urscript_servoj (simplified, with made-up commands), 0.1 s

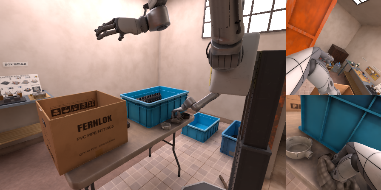R joints -7 52 -50 106 -13 -36 88, 413 -292 22, 4 25 -97, 99 -12 1, 0, tips 16 38 135, 28 52 135, 6 53 135, -11 47 60. L joints -3 127 28 132 -125 76 -11, 536 378 707, 92 -14 -37, -19 -98 -9, 104, tips 9 10 133, 25 -112 135, 7 -113 135, -11 -113 131. Torso joints 865. Base. Camera 60 908 612, 48 -84 -26, -87 -50 -1
right: servoj([-0.1158, 0.9020, -0.8741, 1.8559, -0.2230, -0.6202, 1.5386])
right: rq_move(255)
right: set_thumb([0.016, 0.038, 0.135])
right: set_index([0.028, 0.052, 0.135])
right: set_middle([0.006, 0.053, 0.135])
right: set_ring([-0.011, 0.047, 0.060])
left: servoj([-0.0580, 2.2238, 0.4942, 2.3118, -2.1802, 1.3258, -0.1905])
left: rq_move(0)
left: set_thumb([0.009, 0.010, 0.133])
left: set_index([0.025, -0.112, 0.135])
left: set_middle([0.007, -0.113, 0.135])
left: set_ring([-0.011, -0.113, 0.131])
set_torso([0.865])
set_base([0.000, 0.000, 0.0000])

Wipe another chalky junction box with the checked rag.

right: servoj([-0.1452, 0.9015, -0.8615, 1.8487, -0.2392, -0.5962, 1.5427])
right: set_thumb([0.021, 0.077, 0.117])
right: set_index([0.019, 0.035, 0.127])
right: set_middle([0.004, 0.034, 0.124])
left: servoj([-0.0546, 2.2242, 0.4955, 2.3120, -2.1765, 1.3280, -0.1926])
set_base([0.000, 0.000, 0.0006])
